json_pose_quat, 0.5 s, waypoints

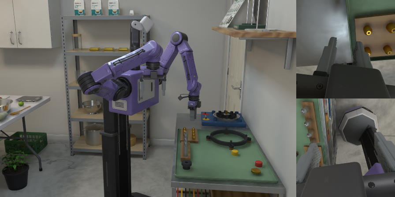R 345 -295 359, 0 0 -100, -81 -59 0, 94. L 360 203 89, 0 1 -100, 12 -99 -1, 31. Base. Camera 1060 -1536 705, -50 83 -25, 86 51 0
{"right": {"position": [0.345, -0.295, 0.359], "rotation": [0.000, 0.892, -0.453, 0.000], "gripper": 0.094}, "left": {"position": [0.360, 0.203, 0.089], "rotation": [0.004, -0.998, -0.059, -0.002], "gripper": 0.031}, "base": [0.000, 0.000, 0.000]}

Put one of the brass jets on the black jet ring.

{"left": {"position": [0.332, 0.138, 0.070], "rotation": [0.001, -0.999, -0.037, -0.001]}}
